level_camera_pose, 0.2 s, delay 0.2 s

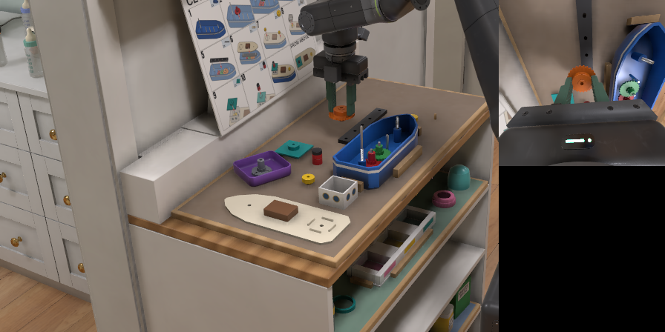R 144 762 1681, 0 100 0, 83 0 -56, 35. Base. Camera 857, -4 47 88, 100 8 0
R536690670500600500583500444035 B500500500

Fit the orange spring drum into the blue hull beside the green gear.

R551687655500600500583500444001
